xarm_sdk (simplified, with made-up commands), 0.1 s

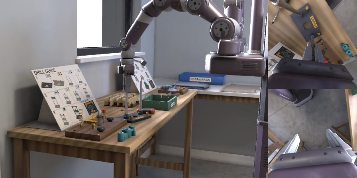R 50 -462 306, 0 0 -100, 96 -27 0, 94. L 521 111 159, 0 0 -100, -58 82 0, 11. Base. Camera -82 1644 407, 34 -93 -15, -94 -35 2
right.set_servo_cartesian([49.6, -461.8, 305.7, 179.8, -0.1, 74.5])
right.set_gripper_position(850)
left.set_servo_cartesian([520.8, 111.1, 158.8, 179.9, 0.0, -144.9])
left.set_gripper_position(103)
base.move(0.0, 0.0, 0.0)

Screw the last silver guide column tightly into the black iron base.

right.set_servo_cartesian([50.2, -462.0, 305.6, 179.9, -0.2, 74.5])
left.set_servo_cartesian([523.1, 111.3, 158.4, 179.4, 0.5, -174.6])
left.set_gripper_position(4)
base.move(0.1, 0.0, 0.0)
